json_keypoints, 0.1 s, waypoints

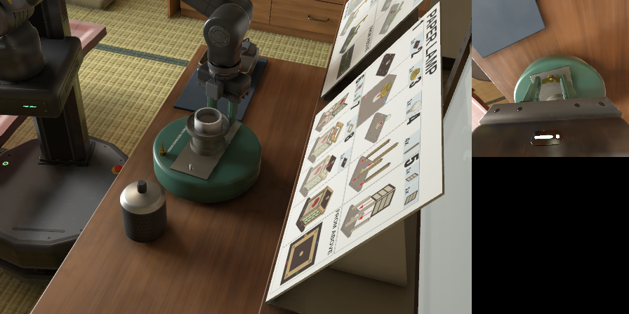R 326 568 83, 0 0 -100, 51 86 0, 39. Camera 1293 582 849, -74 2 -68, -2 100 5
{"arm": {"points": [325.6, 567.9, 202.9, 310.9, 542.6, 82.8, 341.1, 593.0, 82.9]}}

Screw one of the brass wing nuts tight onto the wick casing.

{"arm": {"points": [325.4, 567.7, 201.0, 327.5, 538.3, 81.1, 324.1, 597.1, 81.0]}}
